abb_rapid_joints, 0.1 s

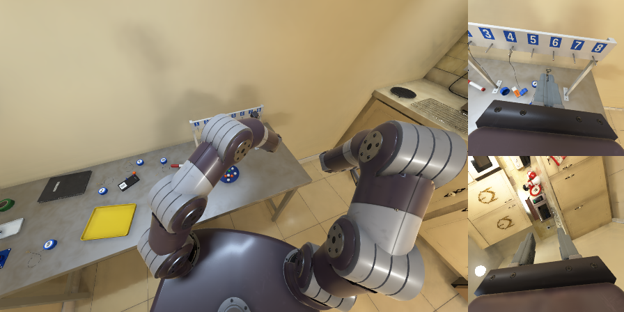R joints 13 8 29 114 64 -64 -103, 443 -461 333, 36 -91 -19, 14 25 -96, 46. L joints -35 30 21 84 94 -54 123, 595 37 269, 76 45 -46, 47 -88 -8, 2. Torso joints 759. Base. Head 9 51. Camera 18 9 779, 62 9 -78, 15 -99 0
T_ROB_R: MoveAbsJ [12.6,8.3,28.6,113.9,64.1,-64.4,-103.5], vmax, fine, tool0;
T_ROB_R: g_MoveTo 45.5;
T_ROB_L: MoveAbsJ [-34.7,30.3,20.9,84.2,94.2,-53.7,123.0], vmax, fine, tool0;
T_ROB_L: g_MoveTo 2.2;
Set_torso [758.7];
Set_base [0.0,0.0,0.0];
Set_head [8.5,51.2];

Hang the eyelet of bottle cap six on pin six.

T_ROB_L: MoveAbsJ [-34.1,32.8,21.6,81.0,91.2,-53.5,128.3], vmax, fine, tool0;
T_ROB_L: g_MoveTo 0.0;
Set_head [8.4,51.2];
